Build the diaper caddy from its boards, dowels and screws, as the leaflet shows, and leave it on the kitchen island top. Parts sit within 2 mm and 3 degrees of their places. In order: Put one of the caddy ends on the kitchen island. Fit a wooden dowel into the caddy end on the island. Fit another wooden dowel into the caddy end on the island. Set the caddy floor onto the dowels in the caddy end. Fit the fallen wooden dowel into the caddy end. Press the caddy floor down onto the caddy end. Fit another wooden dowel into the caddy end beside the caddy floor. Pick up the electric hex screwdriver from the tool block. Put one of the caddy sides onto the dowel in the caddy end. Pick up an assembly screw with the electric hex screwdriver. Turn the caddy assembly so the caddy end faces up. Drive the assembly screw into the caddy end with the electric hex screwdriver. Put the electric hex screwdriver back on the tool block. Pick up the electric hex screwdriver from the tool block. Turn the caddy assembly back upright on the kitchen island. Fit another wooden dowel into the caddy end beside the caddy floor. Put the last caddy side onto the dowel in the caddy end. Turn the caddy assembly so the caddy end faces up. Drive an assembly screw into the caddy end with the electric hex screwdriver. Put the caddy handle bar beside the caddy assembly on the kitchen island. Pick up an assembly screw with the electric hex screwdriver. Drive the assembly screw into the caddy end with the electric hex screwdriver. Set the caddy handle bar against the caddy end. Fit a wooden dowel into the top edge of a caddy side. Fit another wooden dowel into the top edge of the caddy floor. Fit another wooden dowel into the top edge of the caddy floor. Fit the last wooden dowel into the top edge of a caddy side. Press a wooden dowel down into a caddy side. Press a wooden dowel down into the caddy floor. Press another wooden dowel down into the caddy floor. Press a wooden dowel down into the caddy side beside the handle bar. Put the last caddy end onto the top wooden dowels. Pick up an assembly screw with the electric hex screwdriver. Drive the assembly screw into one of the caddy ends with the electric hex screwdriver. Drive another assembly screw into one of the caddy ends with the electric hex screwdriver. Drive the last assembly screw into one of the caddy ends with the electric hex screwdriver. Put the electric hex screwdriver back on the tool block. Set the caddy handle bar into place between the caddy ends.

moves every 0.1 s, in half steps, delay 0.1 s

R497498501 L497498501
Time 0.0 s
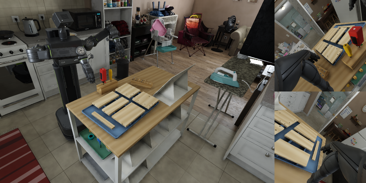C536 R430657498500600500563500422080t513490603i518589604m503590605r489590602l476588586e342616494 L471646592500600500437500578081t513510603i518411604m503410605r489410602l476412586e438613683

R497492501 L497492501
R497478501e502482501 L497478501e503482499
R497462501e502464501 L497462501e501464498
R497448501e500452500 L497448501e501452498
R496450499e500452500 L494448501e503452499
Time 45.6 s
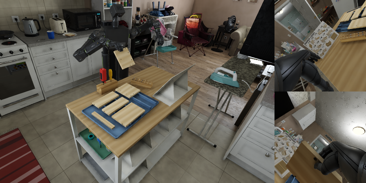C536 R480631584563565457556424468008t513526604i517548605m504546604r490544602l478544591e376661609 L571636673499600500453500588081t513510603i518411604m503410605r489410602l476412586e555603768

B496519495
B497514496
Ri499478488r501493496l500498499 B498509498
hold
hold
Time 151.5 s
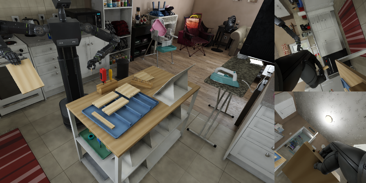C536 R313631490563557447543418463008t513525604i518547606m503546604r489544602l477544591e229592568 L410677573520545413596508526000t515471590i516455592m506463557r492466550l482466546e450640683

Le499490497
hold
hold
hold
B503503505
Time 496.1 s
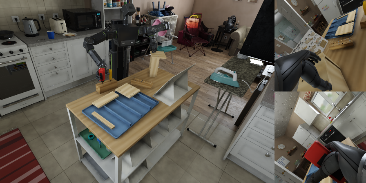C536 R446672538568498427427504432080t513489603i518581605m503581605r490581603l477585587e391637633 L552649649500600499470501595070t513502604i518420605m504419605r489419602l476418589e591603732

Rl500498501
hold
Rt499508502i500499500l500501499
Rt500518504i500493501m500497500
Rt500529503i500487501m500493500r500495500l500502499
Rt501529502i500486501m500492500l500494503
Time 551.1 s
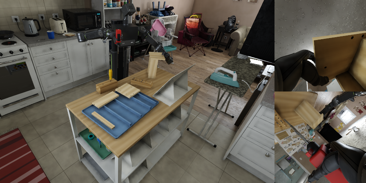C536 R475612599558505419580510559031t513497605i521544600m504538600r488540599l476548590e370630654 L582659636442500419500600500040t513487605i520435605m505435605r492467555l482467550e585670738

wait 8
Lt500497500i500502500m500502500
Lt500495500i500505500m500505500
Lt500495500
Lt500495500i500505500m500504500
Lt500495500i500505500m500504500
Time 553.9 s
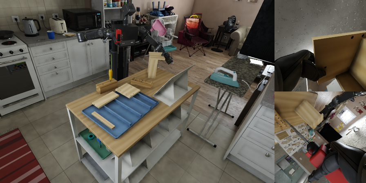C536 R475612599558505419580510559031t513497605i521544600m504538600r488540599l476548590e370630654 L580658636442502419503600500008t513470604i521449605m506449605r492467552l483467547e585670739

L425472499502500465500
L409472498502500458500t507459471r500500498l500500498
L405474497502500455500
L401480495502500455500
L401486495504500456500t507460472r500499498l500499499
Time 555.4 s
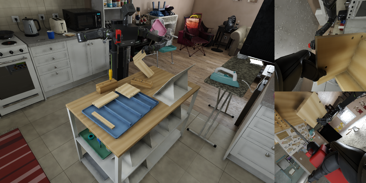C536 R475612598559505419580510559031t513497605i521544600m504538600r488540599l476548590e370630654 L535651635472547416574566512008t515471604i521450605m506450604r492465547l482465543e596646741

L594486543503460492500t506458471i494525487m498519488
L598492541503458492500
L600498538502458494500
L601502536502458494500
L601506536502460494500
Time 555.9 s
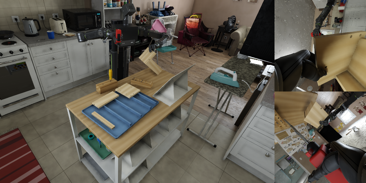C536 R475612599559505419580510559031t513497605i521544600m504538600r488540599l476548590e370630654 L557651643500549413570562535008t515471604i521450605m506450604r491464547l482465543e598639759

L600506535502460494500
L589508533502466494500
L573510528501472496500
L548514521501480496500
L527518514501488498500t504458471m498519489
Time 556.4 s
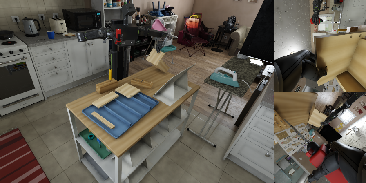C536 R475611599559505419580510559031t513497605i521544600m504538600r488540599l476548590e370630654 L576653649523550416562559552008t515471604i521450605m506450604r491464547l482465543e597638769

L510512507
hold
hold
hold
hold
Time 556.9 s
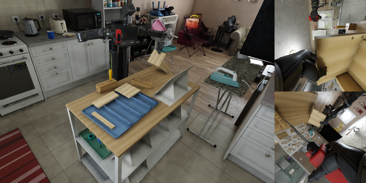C536 R475612599558505419580510559031t513497605i521544600m504538600r488540599l476548590e370630654 L577655649525550417561558554008t514471604i521450605m505450604r491464547l482465543e597638770

hold
hold
hold
hold
L490500493503500495500
L476504481510500490500
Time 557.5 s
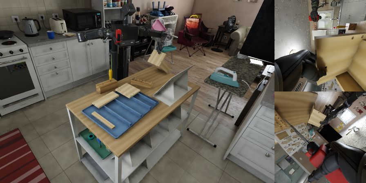C536 R475612599558505419580510559031t513497605i521544600m504538600r488540599l476548590e370630654 L577656649525551417561558554009t514471604i521450605m505450604r491464547l482465543e597638769

L462516467517500483500
L452526457520498478500
L447536454525498474500
L446540455527498472500
L449544458527498472500
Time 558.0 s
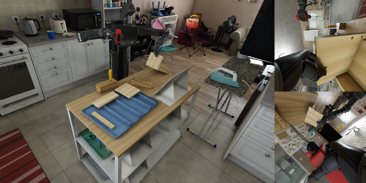C536 R475612599558505419580510559031t513497605i521544600m504538600r488540599l476548590e370630654 L568662639534558426569539562008t514471604i521450606m505450604r491464547l482465543e599627752

L452548460527500472500
L454554461525500474500
L456556462525500474500e472464393
L462552467522498476500e466468398
L468546473519498479500
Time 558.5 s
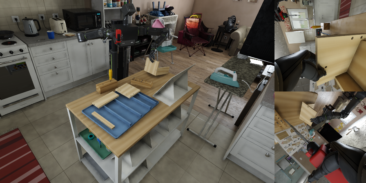C536 R475612599558505419580510559031t513497605i521544600m504538600r488540599l476548590e370630654 L559675630547562437573512567008t514471604i521450606m505450604r491464547l482465543e595619730

L475536480517500483500
L482528487512500486500
L486518493508500491500
L490512498506500495500
L494506501
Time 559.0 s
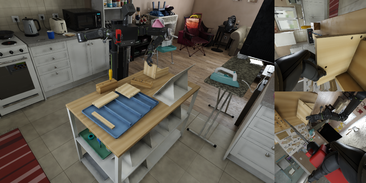C536 R475612599558505419580510559031t513497605i521544600m504538600r488540599l476548590e370630654 L555681627553563443573499568008t514471604i521450606m505450604r491464547l482465543e590616719

hold
hold
L499498504t505458472i494526486
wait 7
L499496504
hold
hold
hold
L501498503t502470485i497518492m499513493
Lt500492498i499504499m500503499
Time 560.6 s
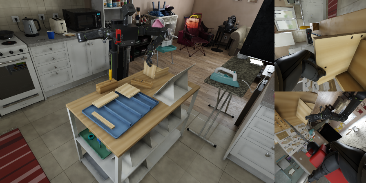C536 R475612599558505419580510559031t513497605i521544600m504538600r488540599l476548590e370630654 L555682627553563444574498568009t513471604i520450606m505450604r491464547l482465543e589616719

Lt500501500i499499500m500499500
Li497498500m501498500
Lt499501499i499498500m500498500
Lt499501500i499498500m500498500
Lt499507500i499494500m500493500r500500501l500500501
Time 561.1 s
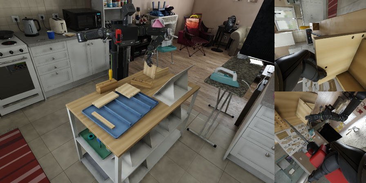C536 R475612599558505419580510559031t513497605i521544600m504538600r488540599l476548590e370630654 L555682627553563444574498568014t514474604i521447606m505447605r491464547l482465543e589616718

Lt499512500i499489499m500488500r500501504l501502502
Lt499515499i500486499m500485500r500501503l501502505
Lt500510500i500490500m500490500r500501505l500501503
Lm500496500r500501504l500500502
Lr500501504l500500501
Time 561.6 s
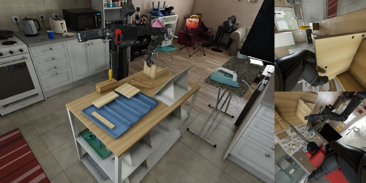C536 R475612599558505419580510559031t513497605i521544600m504538600r488540599l476548590e370630654 L555682627553563444574498568043t513488604i520433605m505432605r491466552l482467547e589616718

L498496506l500500501
L490488515r500500502l500500501
L477476526l500500501
L464460538l501500501
L459452545l501500501
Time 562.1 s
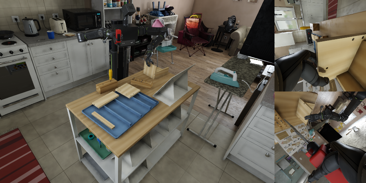C536 R475612599558505419580510559031t513497605i521544600m504538600r488540599l476548590e370630654 L552679629553563444574498568044t513489605i520432606m505432605r491466555l482467548e589614720

L463456543l501500501
L473466532l500500501
L485480519
Ll500500501
hold
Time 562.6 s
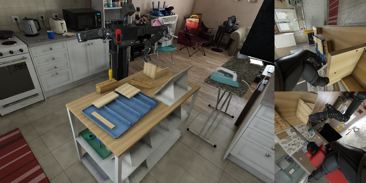C536 R475612599558505419580510559031t513497605i521544600m504538600r488540599l476548590e370630654 L546672636553563444574498568044t513489605i520432606m505432605r491466556l482467550e589610722

hold
hold
hold
hold
L502498504
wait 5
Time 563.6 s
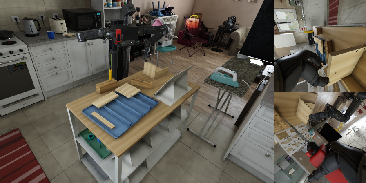C536 R475612599558505419580510559031t513497605i521544600m504538600r488540599l476548590e370630654 L546672636553563444574498568044t513489605i520432606m505432605r491466556l482467550e589610722

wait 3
L506506499501494513500t500497500i500503500m500503500
L511508495501488527500t500494500
L525496493496480544500t501478496i499511498m500510498r500500498l500500498e519528528
L538474495488472555500t500499500i500502500m500501500r500500499l501500500e526532547
L552448502481468562500t500503500m500500501r501500500
L562430509477468565500m500497501r500500501l500500501
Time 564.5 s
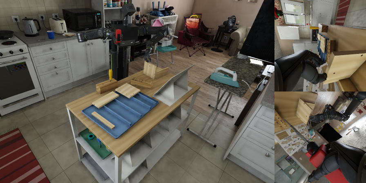C536 R475612599559505419580510559031t513497605i521544600m504538600r488540599l476548590e370630654 L550671634542574448562518576027t513478604i520439605m505438604r491466555l482467549e594615729

L569424516479474566500
L568432521483484571500
L563450522489494572500
L556470521495502574500
L548484521499508575500
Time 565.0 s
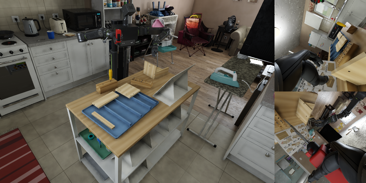C536 R475611599559504419580510559031t513497605i521544600m504538600r488540599l476548590e370630654 L563658637509582444532551580036t513485604i520436606m505436605r491466556l482467550e598620748

L546494522504512576500
L547498523504512576500e492446509
L555500523504512576500e492456497
L559504527504512576500e499492494
L566508528506512575500e505528496
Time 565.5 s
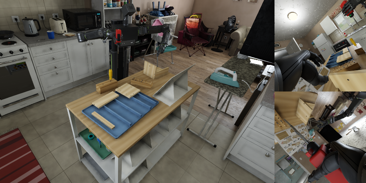C536 R475612599558505419580510559031t513497605i521544600m504538600r488540599l476548590e370630654 L572657641460574447506560579036t513485604i520436606m505436605r491466556l482467550e598613751

L574518530506510575500e509556494
L581528527506506575500e508572491
L586542523506500575500e506576480
L587560519508496576500e500578468
L582582515510490573500
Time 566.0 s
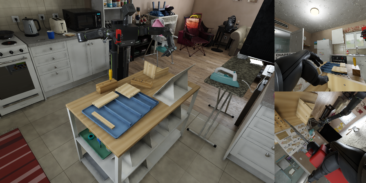C536 R475611599558505419580510559031t513497605i521544600m504538600r488540599l476548590e370630654 L587662646423543453478552583036t513485604i520436606m505436605r491466556l482467550e599626749

L574602510513486570500
L560616508514480563500
L550624513516476557500
L544626521518472554500
L542620531518472551500
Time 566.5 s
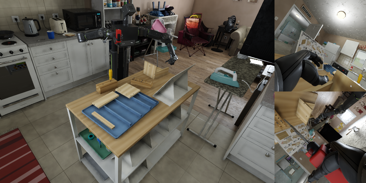C536 R475612599558505419580510559031t513497605i521544600m504538600r488540599l476548590e370630654 L602683648417509446449525582036t513485604i520436606m505436605r491466556l482467550e596645741

L540600540515476545500
L538574543509480536500
L532544539503486527500
L524522531500490517500
L514506519499494509500
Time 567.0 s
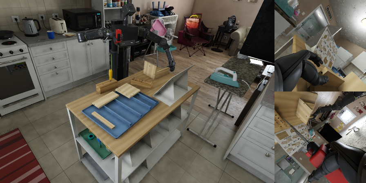C536 R475611599558505419580510559031t513497605i521544600m504538600r488540599l476548590e370630654 L611700656425490434434502575036t513485604i520436606m505436605r491466556l482467550e593656742

L506502512
hold
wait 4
L497498501
hold
hold
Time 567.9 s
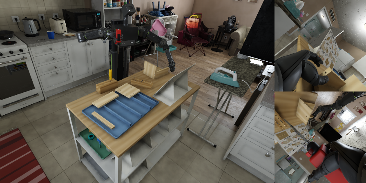C536 R475612599558505419580510559031t513497605i521544600m504538600r488540599l476548590e370630654 L612701658427488433432500574036t513485604i520436606m505436605r491466556l482467550e593656743

hold
L499498502
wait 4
L492496494499500502500
L484496489
L472494478
L466494472
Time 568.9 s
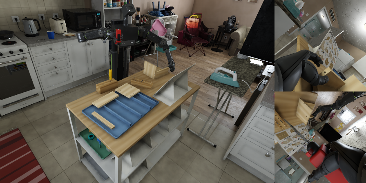C536 R475612599558505419580510559031t513497605i521544600m504538600r488540599l476548590e370630654 L610700656427488433432500573036t513485604i520436606m505436605r491466556l482467550e593656743

L466492472500502500500
L473494476
L480494484
L485496490
hold
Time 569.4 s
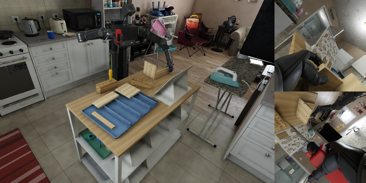C536 R475612599558505419580510559031t513497605i521544600m504538600r488540599l476548590e370630654 L604699650427488433433500574036t513485604i520436606m505436605r491466556l482467550e593655742

hold
hold
Lt500497500i500504500m500502500
Lt500495500i500506500m500505500
Li500506500
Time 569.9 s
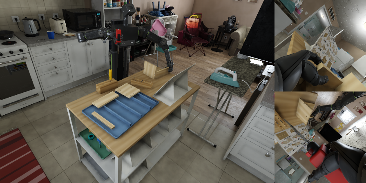C536 R475612599558505419580510559031t513497605i521544600m504538600r488540599l476548590e370630654 L604699650427488433433500574032t513483604i520439606m505438605r491466555l482467550e593655742

Lt499496500i500506500m500505500
Lt499496500i500506500m500505500
Li500506500m500505500
Lt500496500i500506500m500505500
Lt500496500i500506500m500505500
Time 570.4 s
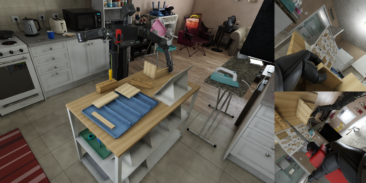C536 R475612599558505419580510559031t513497605i521544600m504538600r488540599l476548590e370630654 L604699650427488433433500574018t512477604i520448606m505446605r491466555l482467550e593655742

Lt500496500i500507499m500505500
Lt500496500i500502499m500505500
Lt500501500m500505500
Lt501491498i498507498m500503499
Lt503474489i497516494m499511494r500500498l501500498
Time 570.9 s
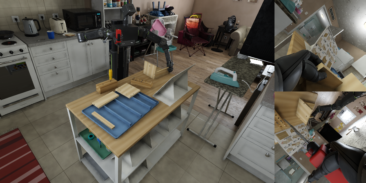C536 R475612599558505419580510559031t513497605i521544600m504538600r488540599l476548590e370630654 L604699650427488433433500574012t512475605i520450606m505450606r491466555l482467550e593655742

Lt506459476i495523489m499519488
L497496501t507457471i494525486m499521486r500500497
L494484498503500495500i493526486m499521486l501500498
L492466494511500488500t507458472r500500498e516460516
L484444489516500480500r500500498l500500498e523432526
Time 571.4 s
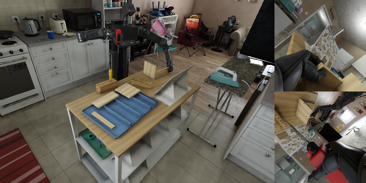C536 R475612599558505419580510559031t513497605i521544600m504538600r488540599l476548590e370630654 L603698649427491433433499574008t513472604i521451606m505451605r492466552l483467547e594653743

L479430485523500474500r500500498l500500498
L472424481525500471500
L469422478529502469500r500500498l500500498
L465424473529502469500
L463426469527502468500
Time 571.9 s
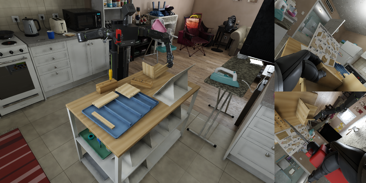C536 R475612599558505419580510559031t513497605i521544600m504538600r488540599l476548590e370630654 L598684645428519434432499574008t513472604i521452606m505451605r492467550l482467545e599636750

L460430467526500469500r500499498l500499499
L457434463526500469500
L454438461528500471500
L451442459528502471500
L449446458528502471500
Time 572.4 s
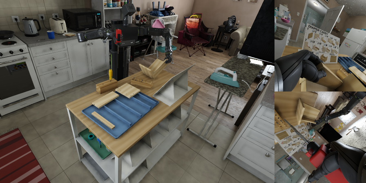C536 R475612599558505419580510559031t513497605i521544600m504538600r488540599l476548590e370630654 L589671636435547440432499574008t513472604i521452606m505451605r492466548l482466544e599622748

L448450456527502468500
L445454452527500468500
L444458451527500468500e455406418
L444464451529500469500e450420417
L442470450529500469500e449438419
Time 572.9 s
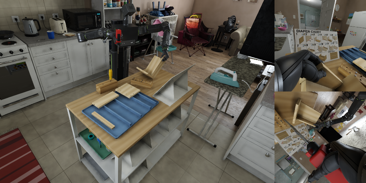C536 R475612599558505419580510559031t513497605i521544600m504538600r488540599l476548590e370630654 L578663626449572453432500574008t513472604i520452606m505451605r492466548l482466544e591602733

L439474451529500469500e449458419
L438480450528500471500e453478421
L437484447528500471500e453496417
L437490447528500471500e454510415
L437496447526500469500e447514412
